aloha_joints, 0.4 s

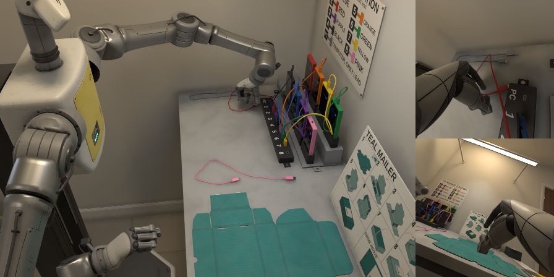R joints -15 69 -69 120 -112 -75 145, 276 -237 99, 84 31 -44, 47 -2 88, 9, tips 17 33 122, 18 68 124, 7 47 81, -11 44 71. L joints 64 53 -79 52 -103 93 -32, 648 449 34, 13 -9 -99, 70 -70 16, 7, tips 17 -34 122, 18 -67 124, 7 -47 80, -11 -44 71. Torso joints 802. Base. Camera 398 -912 1025, 3 76 -65, 100 -8 -4
[1.123, 0.927, -1.371, 0.905, -1.795, 1.622, -0.552, 0.06, 0.017, -0.034, 0.122, 0.018, -0.067, 0.124, 0.007, -0.047, 0.080, -0.011, -0.044, 0.071, -0.265, 1.197, -1.211, 2.099, -1.947, -1.308, 2.536, 0.09, 0.017, 0.033, 0.122, 0.018, 0.068, 0.124, 0.007, 0.047, 0.081, -0.011, 0.044, 0.071, 0.802, 0.000, 0.000, 0.000]

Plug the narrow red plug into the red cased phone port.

[1.169, 0.847, -1.462, 0.824, -1.907, 1.649, -0.678, 0.06, 0.017, -0.034, 0.123, 0.018, -0.067, 0.124, 0.007, -0.047, 0.080, -0.011, -0.044, 0.071, -0.265, 1.197, -1.212, 2.099, -1.948, -1.309, 2.537, 0.09, 0.017, 0.033, 0.122, 0.018, 0.068, 0.124, 0.007, 0.047, 0.081, -0.011, 0.044, 0.071, 0.802, 0.000, 0.000, 0.000]
